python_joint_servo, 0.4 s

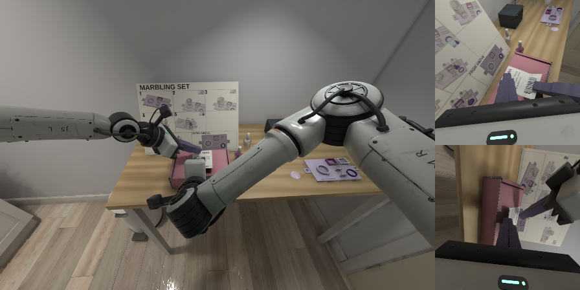R joints 95 1 -114 114 -144 94 33, 482 29 87, 82 -1 -57, 57 -1 82, 0. L joints 108 37 -125 99 -72 19 -9, 565 41 97, 37 -61 -70, -86 -52 0, 0. Torso joints 263. Base. Head -4 42. Camera 153 -6 489, 74 -5 -67, -7 -100 0
right.servo_j([1.665, 0.011, -1.989, 1.989, -2.506, 1.646, 0.581])
right.gripper.move(0.000)
left.servo_j([1.877, 0.640, -2.184, 1.733, -1.255, 0.323, -0.157])
left.gripper.move(0.000)
torso.move(0.263)
base.move(0.000, 0.000, 0.000)
head.move(-0.070, 0.734)

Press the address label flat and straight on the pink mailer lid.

right.servo_j([1.664, 0.011, -1.988, 1.990, -2.505, 1.645, 0.580])
left.servo_j([1.853, 0.609, -2.209, 1.717, -1.285, 0.279, -0.128])
head.move(-0.072, 0.734)
